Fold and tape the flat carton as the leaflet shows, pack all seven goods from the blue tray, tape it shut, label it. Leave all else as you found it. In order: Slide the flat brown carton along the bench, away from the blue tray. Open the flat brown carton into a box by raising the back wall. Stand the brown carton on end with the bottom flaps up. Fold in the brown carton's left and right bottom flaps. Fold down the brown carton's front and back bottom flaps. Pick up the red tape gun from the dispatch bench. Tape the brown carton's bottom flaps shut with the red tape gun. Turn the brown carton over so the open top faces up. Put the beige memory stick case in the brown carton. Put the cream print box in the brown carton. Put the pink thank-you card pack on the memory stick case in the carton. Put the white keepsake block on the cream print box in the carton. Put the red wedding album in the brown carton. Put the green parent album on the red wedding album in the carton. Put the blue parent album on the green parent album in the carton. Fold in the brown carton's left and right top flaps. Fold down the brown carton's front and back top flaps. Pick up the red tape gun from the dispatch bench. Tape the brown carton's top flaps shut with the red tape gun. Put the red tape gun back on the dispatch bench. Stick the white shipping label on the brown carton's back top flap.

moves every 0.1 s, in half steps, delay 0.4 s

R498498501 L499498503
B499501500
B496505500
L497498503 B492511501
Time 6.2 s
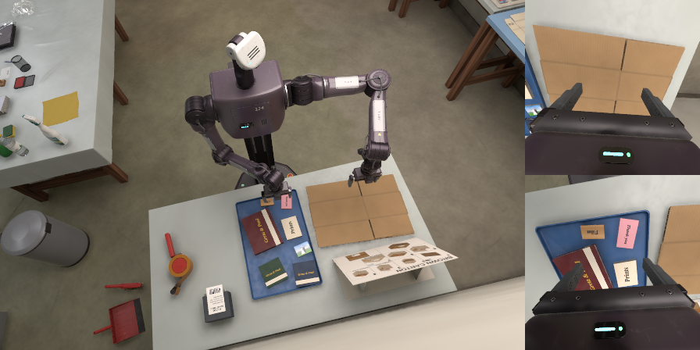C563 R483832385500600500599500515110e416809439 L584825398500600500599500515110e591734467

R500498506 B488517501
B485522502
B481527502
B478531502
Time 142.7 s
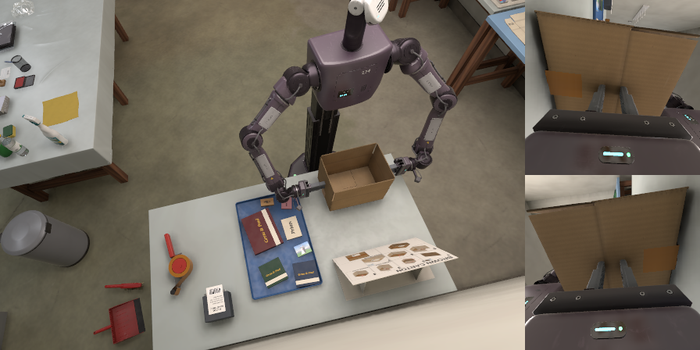C563 R542839404598500520500600501028e459761429 L612839418402500479500400499027e671768470

R487490498 L510488505
R471476495 L529474509
R460448495 L539448510
R462422494 L537420510
R466402495 L533400510e568394500
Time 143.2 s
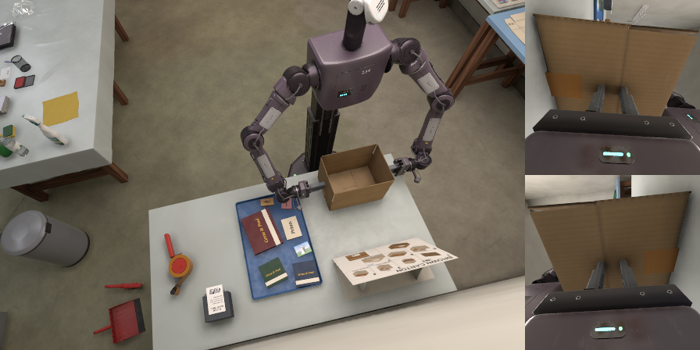C563 R542840404598500521500600500028e460763429 L613840418402500479500400500028e669770471

R476390498 L524390509e565384518
R483380499 L515380507e558380539
R492376501502500499500 L510374503502502499500e546386560
R508390499507498502500 L501388497506502498500e532406563
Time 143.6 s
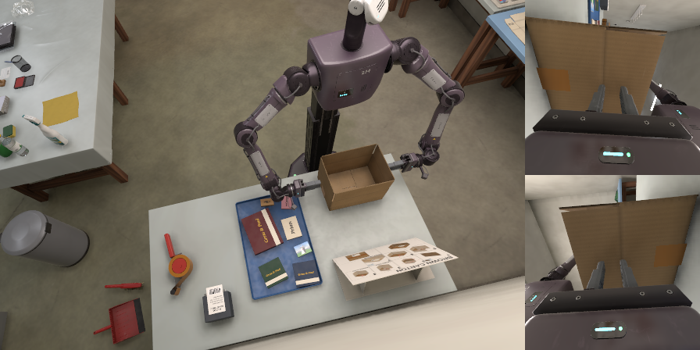C563 R535830402598500520500600500028e452753431 L620829420402500480500400500027e678760471

R531414498515494506500 L492414488513502494503e515436556
R568456494532490514500 L480460467525502487500e507464521
R600494491545486521508 L471504451536504481529e499488477
R620516493548484528500 L466530444544502474500e495492455
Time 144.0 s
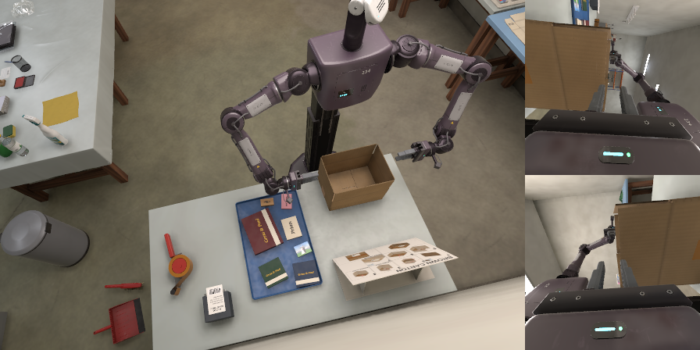C563 R531804401598501520499600500028e442734437 L624804420402500479500400499027e691733480

R623522500546482537517e557542419 L469538445544500468540e490494446
R616522513543482545500 L471538453541498465536e489494443
R607518523536482549500 L476536462538496462527e487496443
R594518527529486554500 L483532468534496459500e481496445
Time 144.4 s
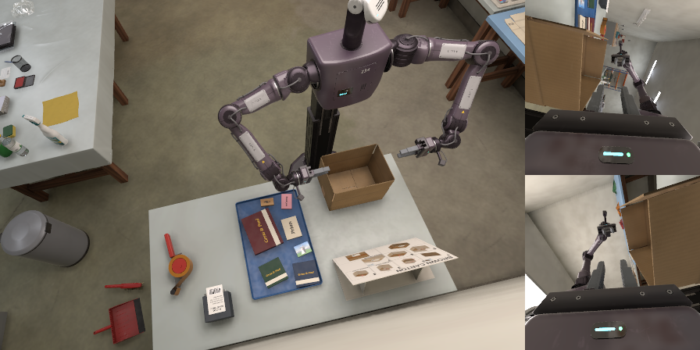C563 R545793401596505528488597522028e443733434 L620794414402513482491402482038e693724485

R583520527520488559500 L492530469532494457500
R569522523512490561500 L500528468527490455500
R554520515504494562500 L506522468524490454500
R537518509496498563500 L514514472520490453500
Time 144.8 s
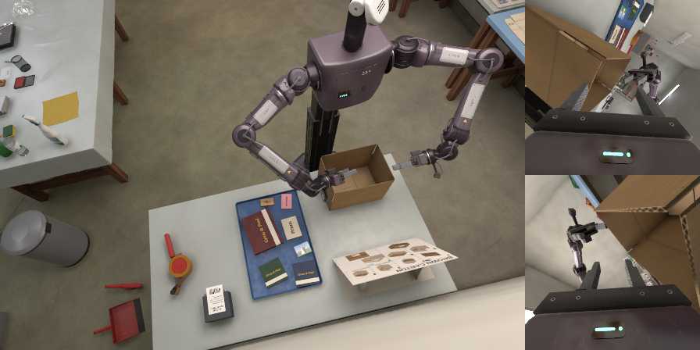C563 R571798402586523545455576548045e457740416 L614803402410542489468418452094e691722473

R524516502488502563500 L521508474515488452500
R515512495480506560500 L525500475511486452500
R505508484475510557500 L530492475507488451500
R497502473468512555500e592442477 L533484474503488453500
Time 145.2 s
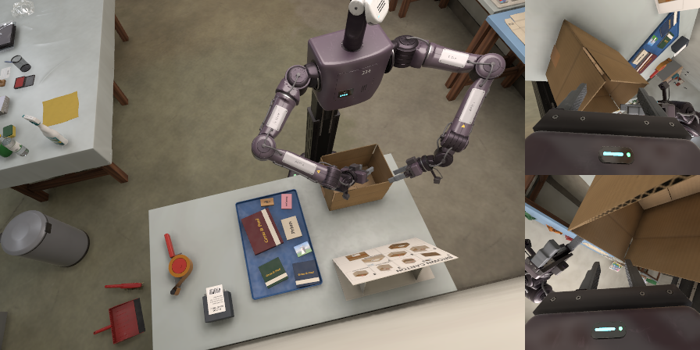C563 R587803406565553555424541550045e476739401 L613809395429571497448446434094e686718460

R492494465462514551500e592434484 L535480473499486454500
R489484455458516544500e584418492 L536472475497488454500
R487474449455518541500e590400505 L536464475495488455500e449456462
R483468444450518538500e598392520 L536460475493488456500e445456464
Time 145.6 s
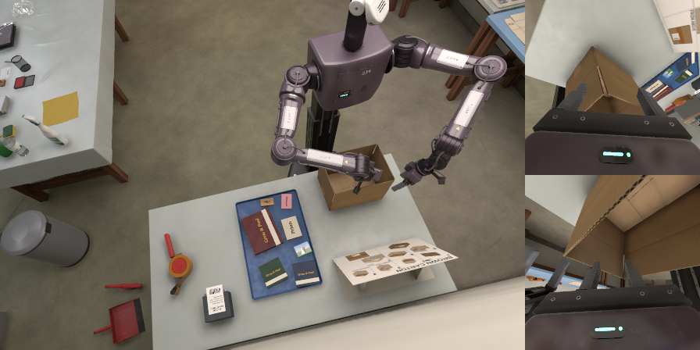C563 R591806404535583543415510551045e496731393 L619809388460592499440473425094e678710450

R484466446452518533500e596402533 L534460476493488460500e449464467
R489478468471512520500e562444525 L521474487494494477500
R495492491 L506490498497498492500
hold
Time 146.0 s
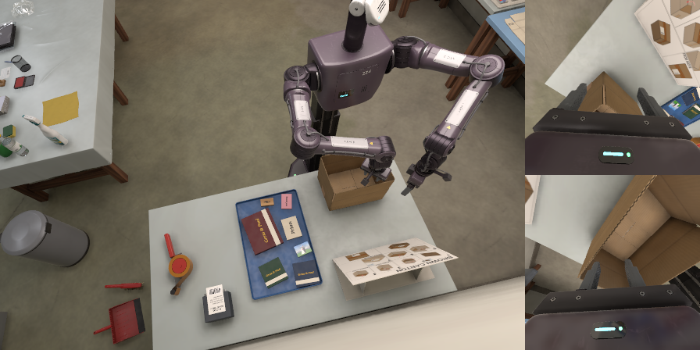C563 R590803394505599512420497561045e515713391 L628804382494600495442492419094e669700442

hold
hold
hold
L498500505
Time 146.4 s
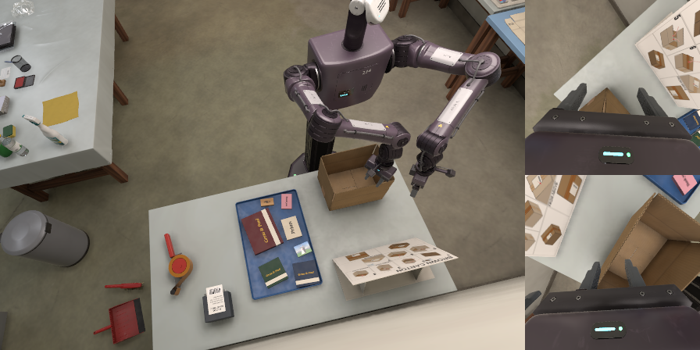C563 R588798386489599489426500568045e528699396 L633798379513599491446499416094e663695439

R495500504 L495500504
hold
hold
hold
